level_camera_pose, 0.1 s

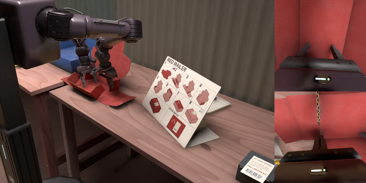R -147 669 1399, 18 96 20, -74 0 67, 3. L -294 705 1514, 19 97 -18, -69 0 -72, 76. Base. Camera 724, 0 45 89, 100 -1 0
R463667600518596520426500567003 L427676629519597482431500428076 B500500500

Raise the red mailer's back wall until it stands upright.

R463671599521595523425500566005 L425666628519597482430501429050
